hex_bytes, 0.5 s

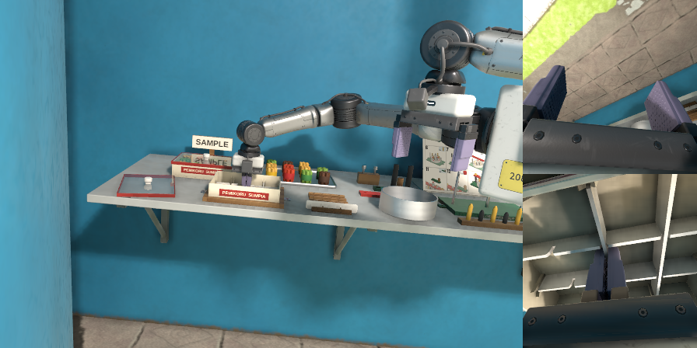R -17 375 1310, 0 100 0, 100 0 -6, 2. L 287 120 689, 0 100 0, -64 0 76, 94. Base. Camera 407, 2 24 97, 100 -8 0

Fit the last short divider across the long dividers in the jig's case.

800800800800800800AED800800800800800800000800800800
